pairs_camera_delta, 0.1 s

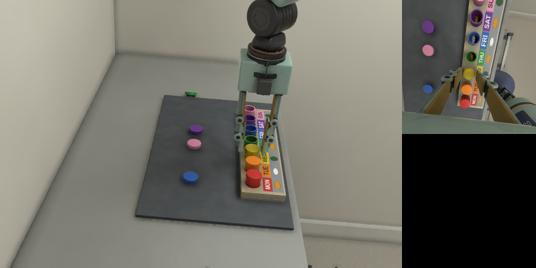R 135 21 1266, -7 84 54, 100 9 -1, 47. Base. Camera 766, 7 -84 -54

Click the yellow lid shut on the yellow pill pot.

position x=+0 y=+0 z=+0 rotation rx=+0.0 ry=-0.1 rz=+0.0 grip=+4 | base forward=+0 left=+0 turn_left=+0.0
